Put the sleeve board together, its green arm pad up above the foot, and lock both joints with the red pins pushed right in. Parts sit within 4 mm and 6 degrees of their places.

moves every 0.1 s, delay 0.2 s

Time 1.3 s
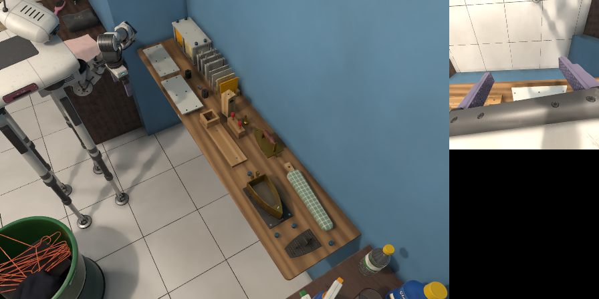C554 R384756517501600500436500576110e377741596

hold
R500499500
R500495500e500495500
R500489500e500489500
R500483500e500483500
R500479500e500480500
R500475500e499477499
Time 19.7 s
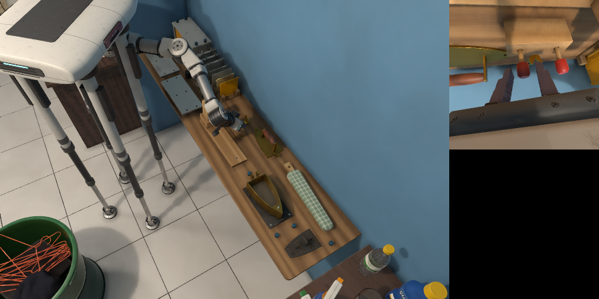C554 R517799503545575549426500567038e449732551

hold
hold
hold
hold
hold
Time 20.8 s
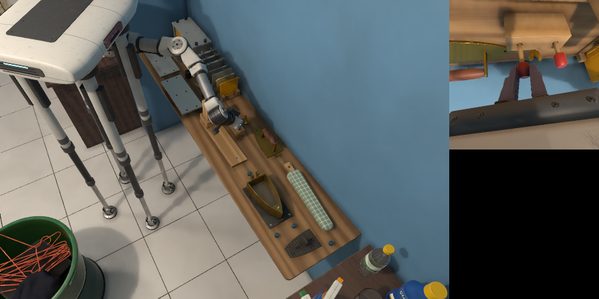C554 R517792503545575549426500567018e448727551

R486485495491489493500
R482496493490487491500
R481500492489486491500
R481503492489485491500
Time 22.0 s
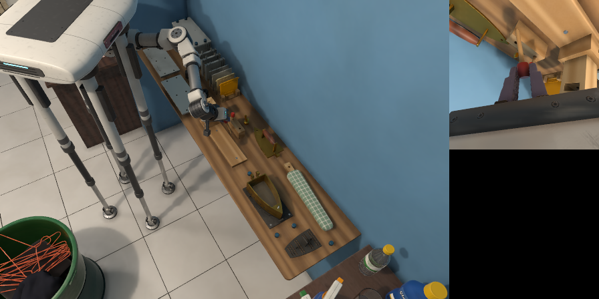C554 R498784495547578542412544516018e449722556

R482503494489486492500
R482503494489485492500
R482504495489485491500
R482505496489486491500
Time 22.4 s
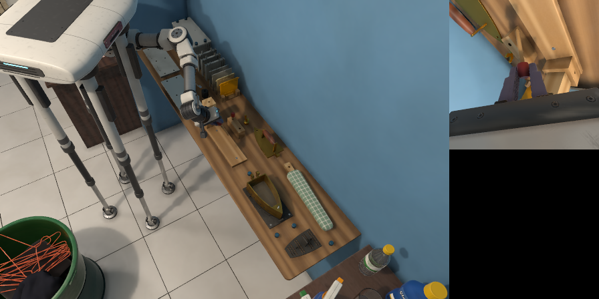C554 R491786492548578539417555491018e449722557

R483505496489486491500e498492500
R483505497488486491500e498491499
R483504498489486491500
R483505499489485491500
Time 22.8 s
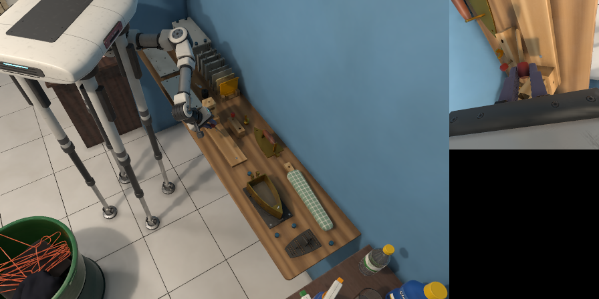C554 R484787491550578537429562466018e449722557

R483506500489485491500
R483506500489486491500e500501500
R484506501489486491500e498493498
R484507502489485491500e498493498
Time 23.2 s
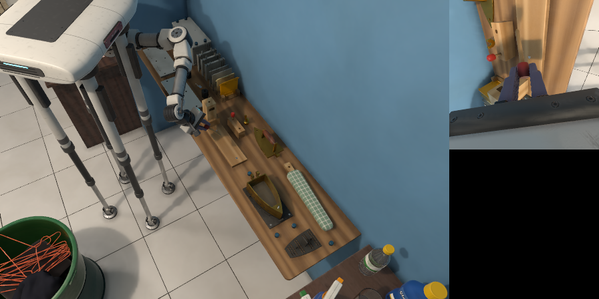C554 R476790490554577535449562440018e449722557

R484507503489485491500e499498498
R484508504489486491500
R485508505489486491500
R485509506489486491500e498495496
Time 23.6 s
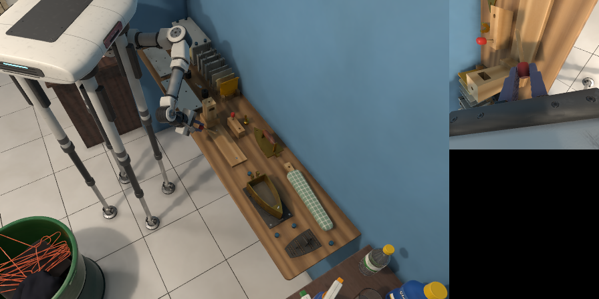C554 R469793491556575534471556423018e448721556

R485509506489485491500e497492495
R485508507488485491500e499497498
R485510509488485491500e501504500
R485510509489486491500e498496495
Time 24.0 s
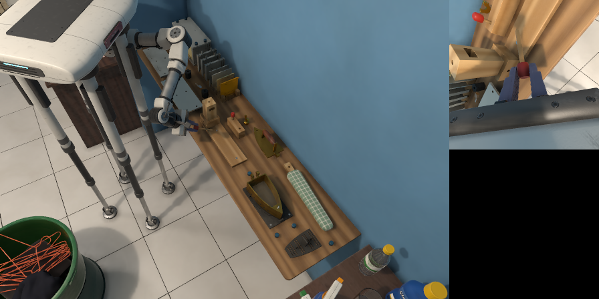C554 R464796493559573534491547412018e448720555

R485510508489486491500e496493492
R485509508489486491500
R485510509489485491500
R485510510489485491500
